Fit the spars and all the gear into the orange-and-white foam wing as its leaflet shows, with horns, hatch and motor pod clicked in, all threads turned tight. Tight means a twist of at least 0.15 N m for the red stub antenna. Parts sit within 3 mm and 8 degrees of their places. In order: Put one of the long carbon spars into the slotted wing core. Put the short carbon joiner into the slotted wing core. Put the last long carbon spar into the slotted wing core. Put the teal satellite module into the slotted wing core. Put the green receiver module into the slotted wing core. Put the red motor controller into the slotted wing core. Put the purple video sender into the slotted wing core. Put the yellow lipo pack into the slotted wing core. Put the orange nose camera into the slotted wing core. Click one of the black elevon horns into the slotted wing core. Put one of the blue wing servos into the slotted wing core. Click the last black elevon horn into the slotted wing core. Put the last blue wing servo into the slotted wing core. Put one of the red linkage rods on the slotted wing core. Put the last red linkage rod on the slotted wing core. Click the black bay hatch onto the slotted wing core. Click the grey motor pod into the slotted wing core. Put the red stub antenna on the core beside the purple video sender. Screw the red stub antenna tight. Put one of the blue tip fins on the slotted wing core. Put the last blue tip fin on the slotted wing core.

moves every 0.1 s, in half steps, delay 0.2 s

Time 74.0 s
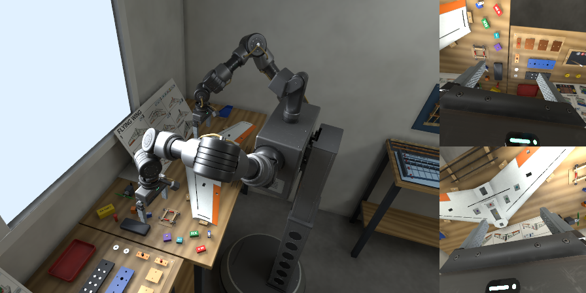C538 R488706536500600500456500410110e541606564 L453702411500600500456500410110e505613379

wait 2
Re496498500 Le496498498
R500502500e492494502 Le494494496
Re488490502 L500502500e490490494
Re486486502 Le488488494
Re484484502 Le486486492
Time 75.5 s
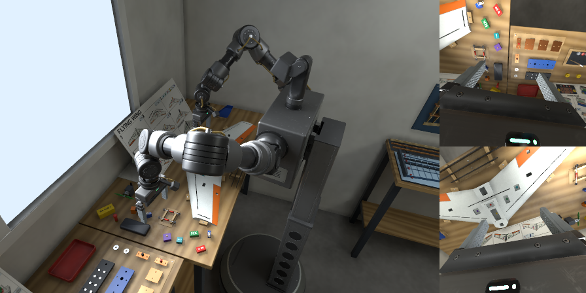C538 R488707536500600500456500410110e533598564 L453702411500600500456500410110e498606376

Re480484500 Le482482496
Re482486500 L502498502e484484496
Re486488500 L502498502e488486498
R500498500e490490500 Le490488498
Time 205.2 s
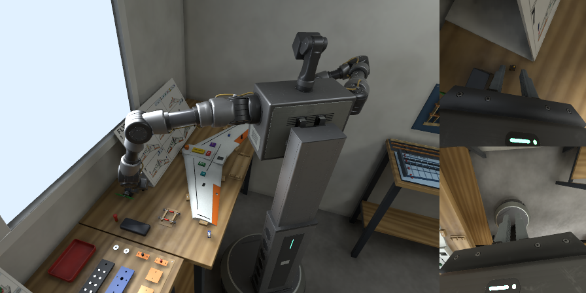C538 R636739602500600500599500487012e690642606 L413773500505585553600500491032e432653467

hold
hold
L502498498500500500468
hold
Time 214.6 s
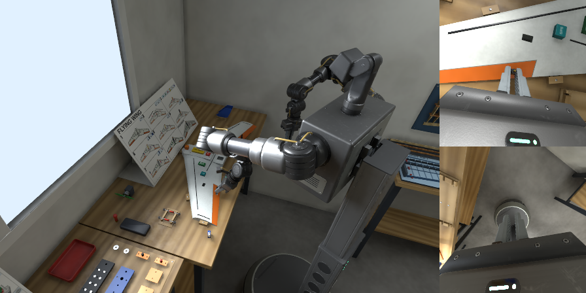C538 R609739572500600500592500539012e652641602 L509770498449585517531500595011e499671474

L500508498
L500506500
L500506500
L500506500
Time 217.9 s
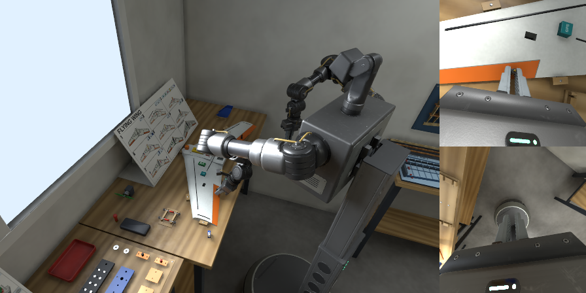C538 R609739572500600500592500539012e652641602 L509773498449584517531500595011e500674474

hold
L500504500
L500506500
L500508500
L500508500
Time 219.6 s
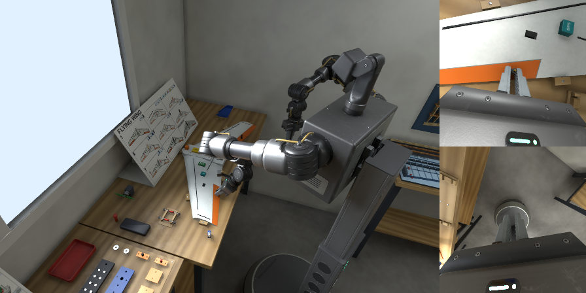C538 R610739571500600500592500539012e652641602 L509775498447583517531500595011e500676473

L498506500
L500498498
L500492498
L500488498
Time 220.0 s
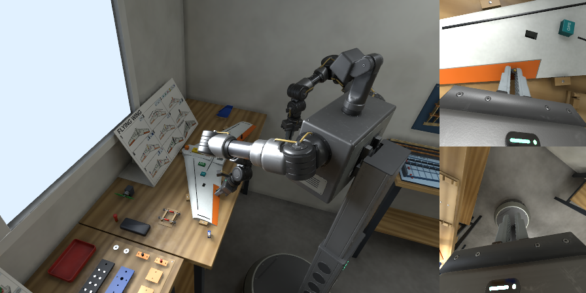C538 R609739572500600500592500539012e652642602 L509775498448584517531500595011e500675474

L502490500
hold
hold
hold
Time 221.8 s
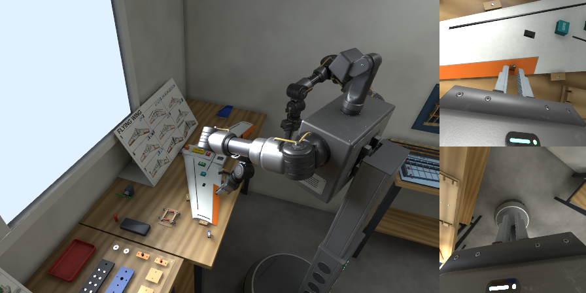C538 R608739572500600500592500539012e652641602 L511771497449585516531500595019e502671478

L488478426488546480500
L478494409486550480500
L478498409486550482500e401496282
L480498408484552482500e423506262
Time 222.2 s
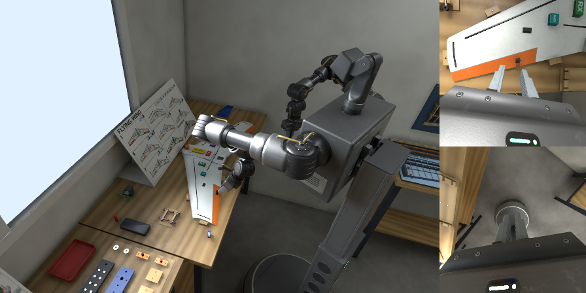C538 R609739572500600500592500539012e652641602 L514759488461590522552501586033e492658470

L480498402482558482500e456510253
L478500393480562482500e485510268
L473502383478566484500e506494306
L471506383476564487500e513482362
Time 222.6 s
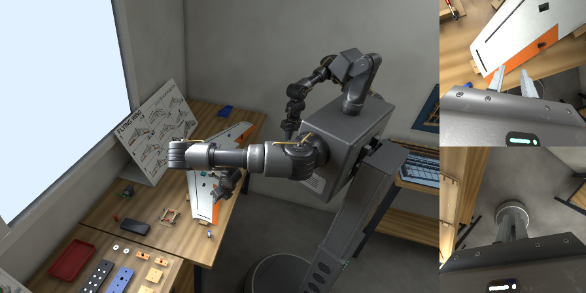C538 R608739572500600500592500539012e652642602 L509759470481596522578502562033e476658427

L472510391476560489500e518488404
L476518407476552493500e515502434
L482526428478544496500e511512464
L487526452484534500500e504510492
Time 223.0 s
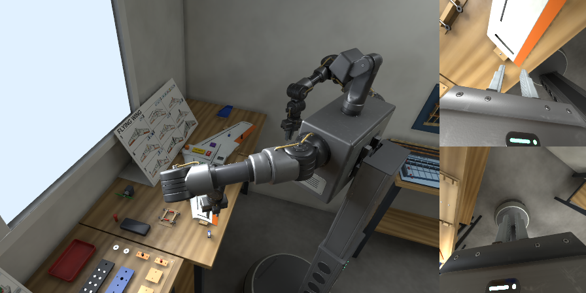C538 R608739571500600500592500539012e652641602 L503760448497599511597501523033e477656397

L495516474492518500500
hold
hold
L500500500
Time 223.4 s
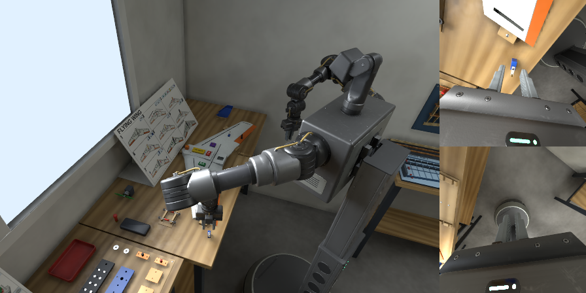C538 R609739572500600500592500539012e652641602 L500765437500600500600500499033e479658392

hold
L502512502500498500500
L506524502500494500500
L506532502500492500500
L502532502
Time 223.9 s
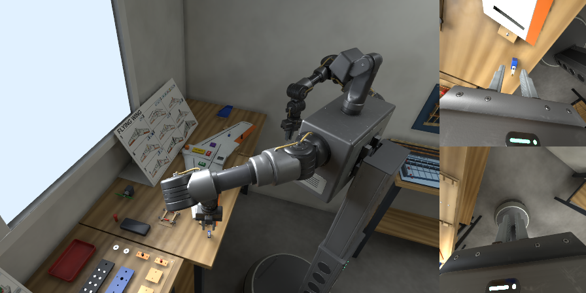C538 R609739572500600500592500539012e652641602 L500765437500600500600500499033e479658392

L500528500
L500522500
L502514500
hold
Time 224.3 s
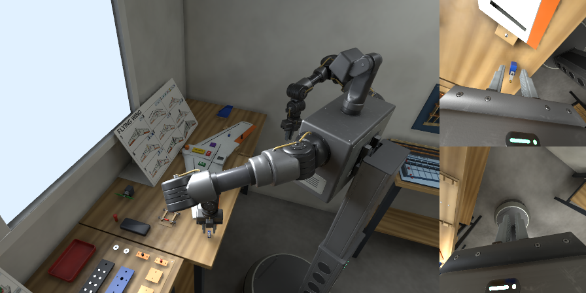C538 R608739572500600500592500539012e652641602 L501772437500600500600500503033e479662394

hold
L500500500500500500467
hold
hold
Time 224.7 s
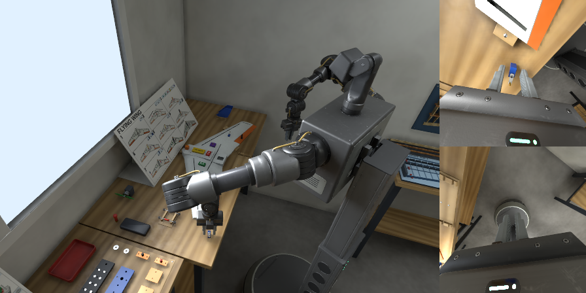C538 R609739572500600500592500539012e652641602 L501774437500600500600500503033e479663395

hold
hold
hold
hold
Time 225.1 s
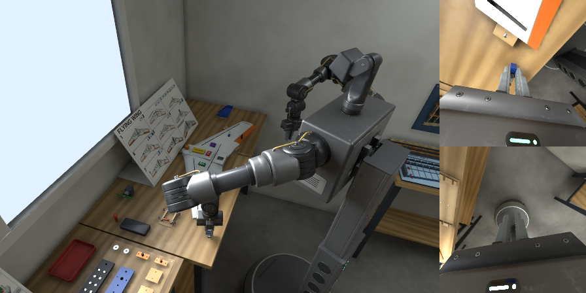C538 R609739572500600500592500539012e652641602 L501774437500600500600500503012e479663395

hold
L498468506500502500500
L498440520500506500500
L493432552500510500500
L490446584498512500500
L486462608498514500500e480480610
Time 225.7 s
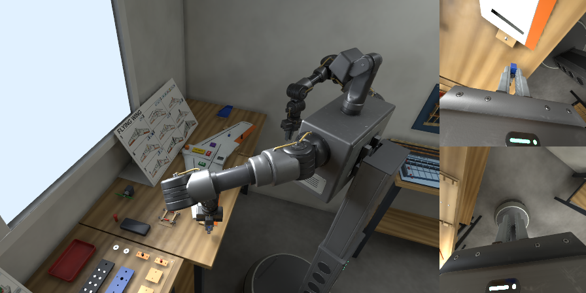C538 R608739572500600500592500539012e652641602 L501766439500600501600500501012e479660394

L485478616498516500500
L483488618500516500500
L485494616500514500500
L485498612502514502500
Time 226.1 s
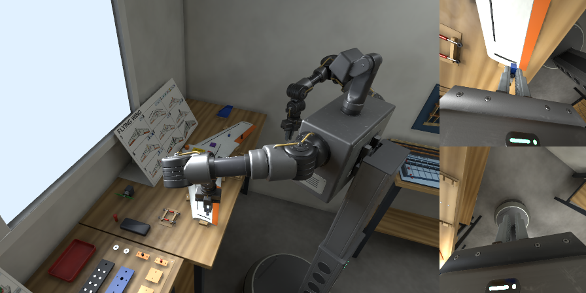C538 R609739572500600500592500539012e652641602 L499760457500600500600500492012e475656412

L485500616502514502500
L485502616500516500500
L483504616500516500500e524500603
L486508610500514500500e528500595
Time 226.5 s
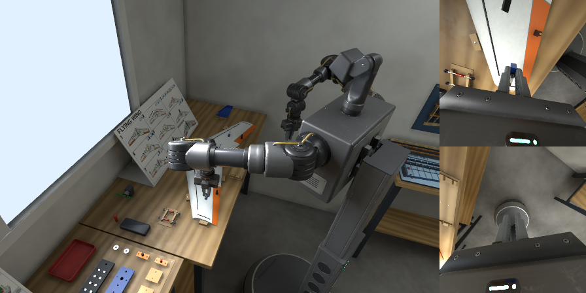C538 R609739572500600500592500539012e652641602 L496759483500600500598500481012e477657433

L486514600502512502500
L490522576502510502500
L493526552502508500500
L495520526
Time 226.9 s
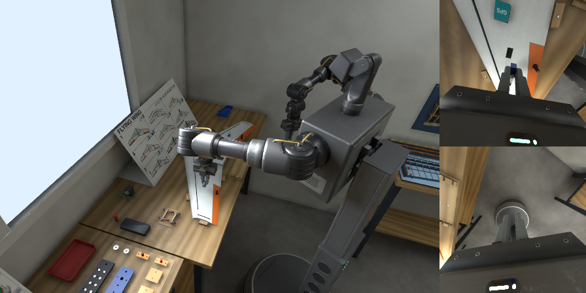C538 R609739572500600500592500539012e652642602 L493761502500600500596500473012e482658453

L498508510
hold
hold
hold
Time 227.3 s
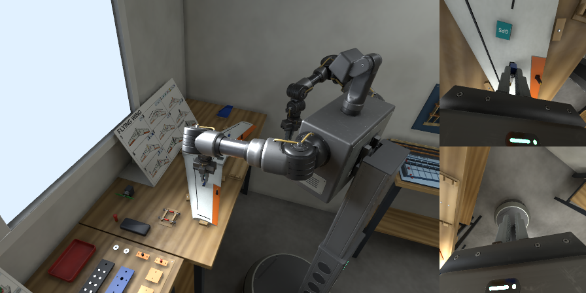C538 R608739572500600500592500539012e652641602 L493765509500600500595500469012e486660459

L498502500
L496504500
L496506498
L498506498
L498506498
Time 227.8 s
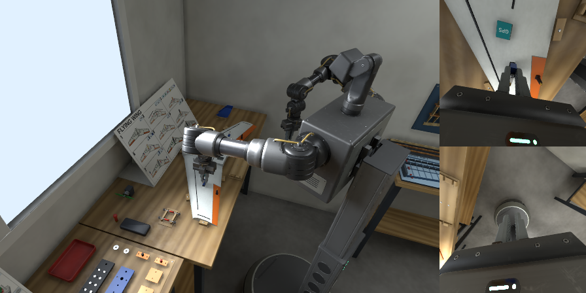C538 R609739572500600500592500539012e652641602 L492765509500600500595500469012e486661459

L500506500
L500508500
L500508500
L500508500
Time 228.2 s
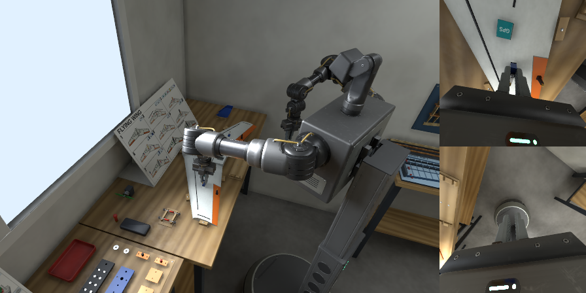C538 R609739572500600500592500539012e652641602 L492766509500600500595500469012e486662459

L500510500
L500512500
L500512500
L500512500
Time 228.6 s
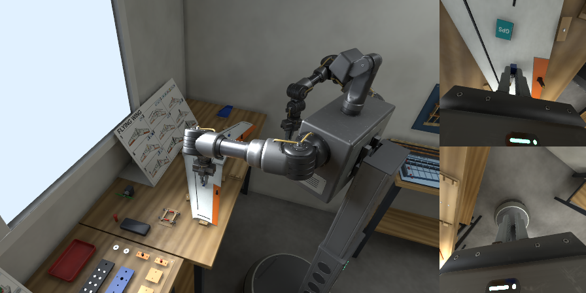C538 R609739572500600500592500539012e652641602 L492768509500600500595500469012e487663460

L500512500
hold
hold
hold
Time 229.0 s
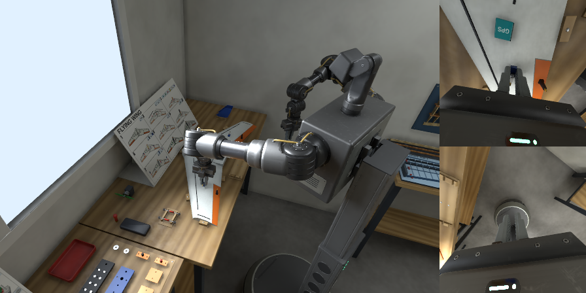C538 R609739572500600500592500539012e652641602 L492770509500600500595500469012e487665460

L500500498500500500510
L500500498500500500508
hold
hold
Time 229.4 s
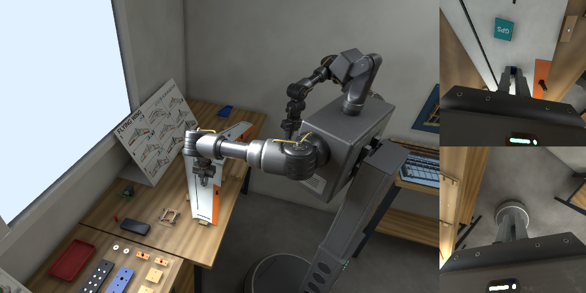C538 R609739572500600500592500539012e652641602 L492771509500600500595500469012e487665460

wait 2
L500472500500498500500
L496448496500492500508
L485444478500480500500
L473462455498464500500
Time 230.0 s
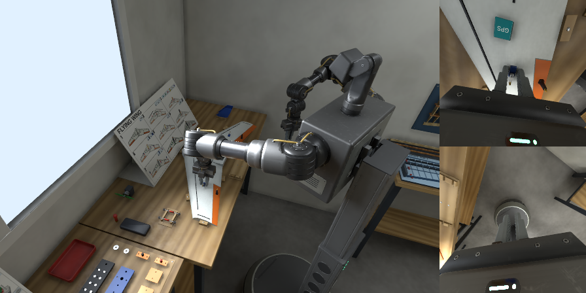C538 R609739572500600500592500539012e652642602 L492770509500600500595500470020e487664460

L459478437500452500500
L450486427500446500500
L444492419500440500500
L440494415500436500500
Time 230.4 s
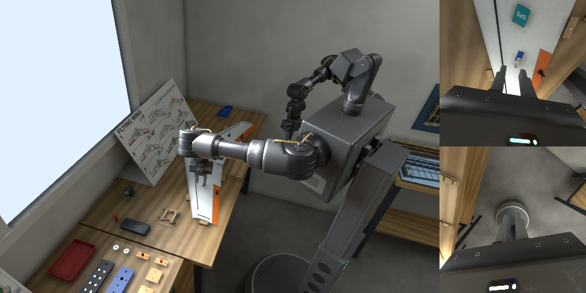C538 R609739572500600500592500539012e652642602 L488761504500600500599500486028e482659451

L440496413500436500500
L440498411500434500500
L440502411500434500500e492498420
L440504413500434500500e496498426
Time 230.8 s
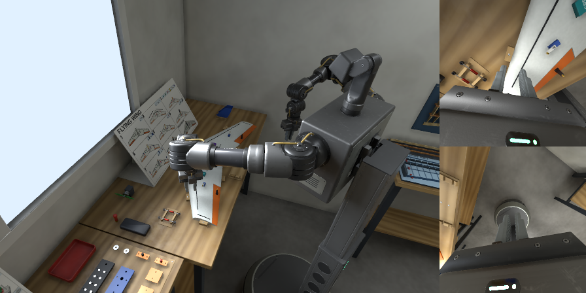C538 R608739572500600500592500539012e652641602 L476760488499600500596500528028e477659434

L440508413500436500500e498500432
L442514415500436500500
L448522423500442500500
L455530435500448500500
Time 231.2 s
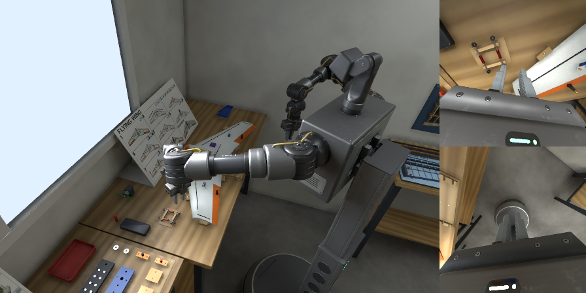C538 R608739572500600500592500539012e652641602 L464760470500600500574500567028e476659418

L467538455500456500500
L481540472500464500500
L492526488500480500500
L498510496
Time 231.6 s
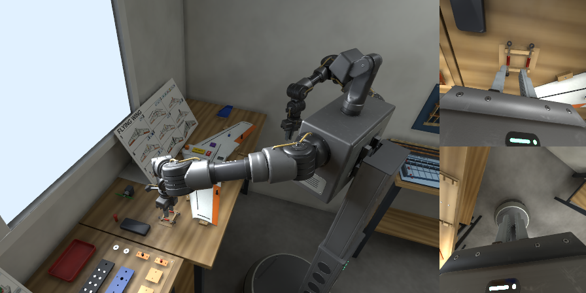C538 R609739572500600500592500539012e652641602 L453766455500600500539500592028e476662410

hold
L500498500500500502500
hold
hold
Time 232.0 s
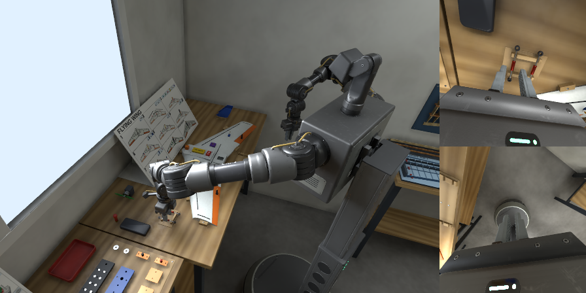C538 R608739572500600500592500539012e652641602 L452770454500600500531500595028e477664410

L496516502
L494530502
L496534502
L498528500
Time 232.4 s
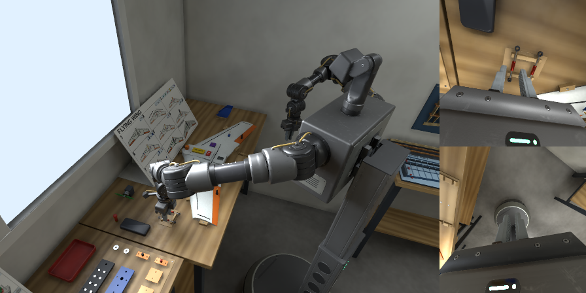C538 R609739572500600500592500539012e652641602 L452770454499600500531500595028e477665411

L500516500
hold
hold
L500500500500500500472
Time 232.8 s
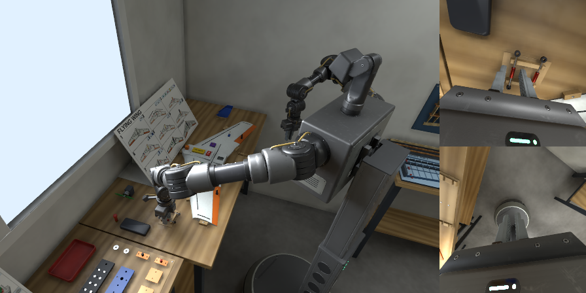C538 R608739572500600500592500539012e652642602 L451776454500600500531500595028e478669413

L500500500
hold
hold
hold
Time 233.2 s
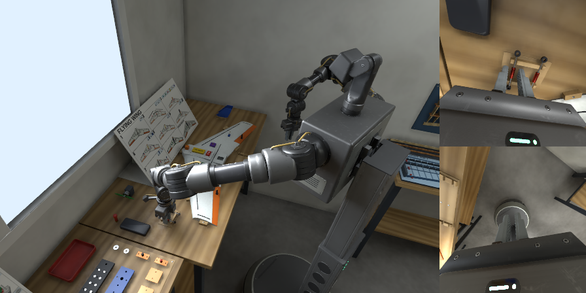C538 R609739572500600500592500539012e652641602 L451776454500600500531500595013e478669413

hold
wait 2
L500468500
L506438504
L523424525
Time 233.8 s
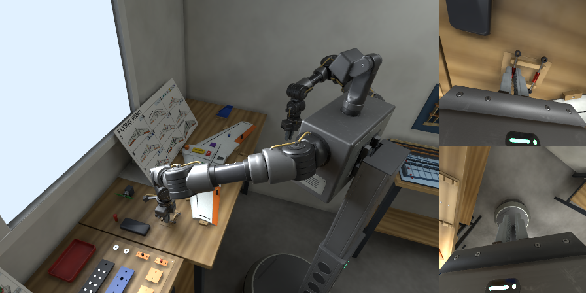C538 R608739572500600500592500539012e652641602 L451776454500600500531500595007e478669413

L549434547
L566454568e493476530
L576472578
L578488580
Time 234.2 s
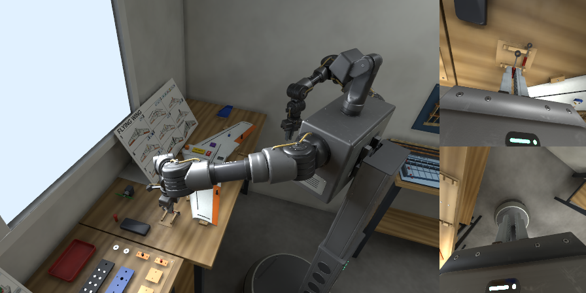C538 R609739572500600500592500539012e652642602 L456764458499600500531500595007e476662410

L578494580
L580498578
L580500578
L580502580
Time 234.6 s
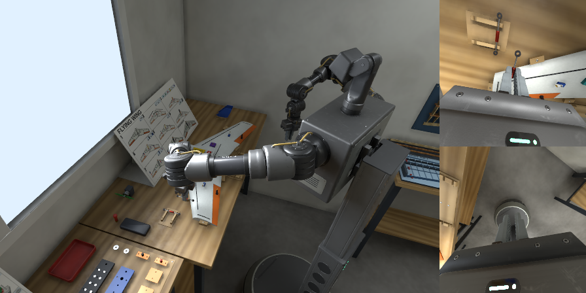C538 R608739572500600500592500539012e652641602 L473760475499600500531500595007e476661420

L580506582
L576510576
L568514568
L555522553e523518563
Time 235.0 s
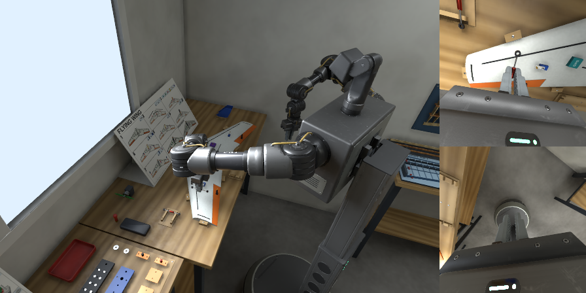C538 R609739572500600500592500539012e652641602 L489761491499600500531500595007e479665436

L537526537
L520520518
hold
hold
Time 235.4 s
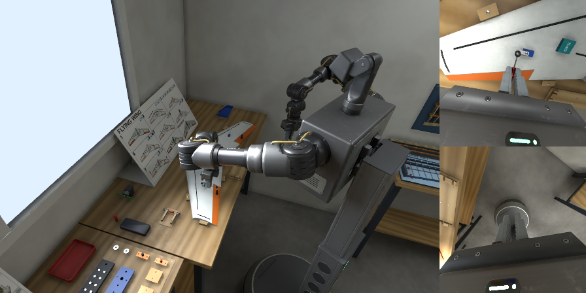C538 R609739572500600500592500539012e652641602 L499765500499600500531500595007e483669448

hold
hold
L498504500
L498508498
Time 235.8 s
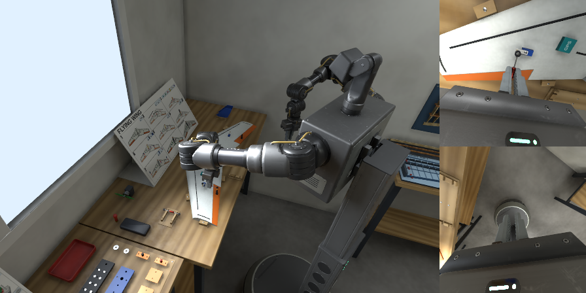C538 R608739572500600500592500539012e652641602 L500765501499600500531500595007e484670449

L500510498
L500508500
L500506500
L500506500
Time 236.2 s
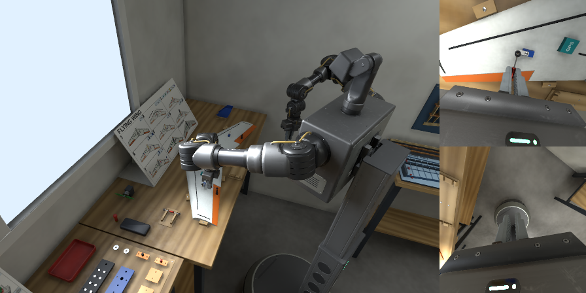C538 R609739572500600500592500539012e652641602 L499767500499600500531500595007e484670449

L500508500
L500510500
hold
hold
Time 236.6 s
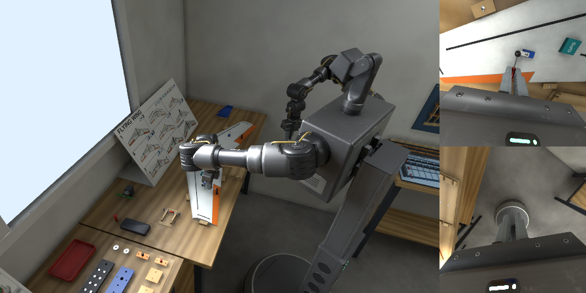C538 R609739572500600500592500539012e652641602 L499768501499600500531500595007e484671449

hold
L500500500500500500510
hold
hold
hold
